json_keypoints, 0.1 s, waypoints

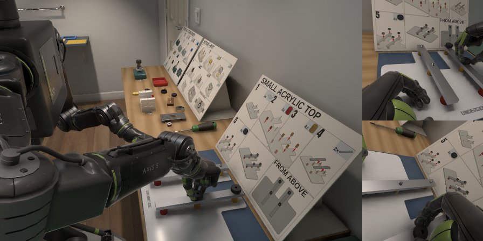R 428 -259 60, 1 1 -100, 76 65 1, 18, tips 11 31 124, 24 61 125, 7 68 126, -10 42 56, -22 42 51. L 326 -89 28, 0 -71 -70, -100 1 -1, 20, tips 15 -29 124, 24 -64 125, 7 -65 125, -10 -40 67, -21 -39 60. Base. Camera 271 -755 544, 21 86 -47, 97 -23 0
{"right": {"points": [426.9, -259.2, 180.3, 413.3, -270.9, 60.2, 442.2, -246.1, 60.5], "thumb": [11.3, 31.3, 123.6], "index": [24.2, 61.0, 125.0], "middle": [7.0, 67.9, 126.1], "ring": [-9.8, 42.0, 56.3], "little": [-22.0, 41.9, 51.1]}, "left": {"points": [326.5, -4.1, 112.3, 306.1, -89.2, 27.7, 346.5, -89.6, 28.0], "thumb": [15.2, -29.2, 124.2], "index": [23.7, -64.2, 125.4], "middle": [6.6, -65.1, 125.5], "ring": [-9.7, -40.0, 66.5], "little": [-20.7, -38.9, 59.7]}, "base": [0.0, 0.0, 0.000]}

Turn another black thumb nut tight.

{"right": {"points": [429.0, -262.8, 181.4, 421.0, -269.7, 61.3, 440.0, -255.3, 61.5], "thumb": [22.3, 51.8, 116.1], "index": [22.2, 53.0, 121.9], "middle": [5.0, 52.5, 120.1], "ring": [-9.9, 42.2, 56.1], "little": [-21.6, 41.8, 51.2]}, "left": {"points": [326.8, -3.6, 104.8, 305.3, -88.9, 20.5, 347.8, -88.7, 20.2], "thumb": [15.2, -29.1, 123.8], "index": [23.8, -63.8, 125.1], "middle": [5.6, -67.6, 127.5], "ring": [-9.9, -40.1, 65.9], "little": [-21.2, -39.4, 60.7]}, "base": [0.2, 0.3, 0.000]}
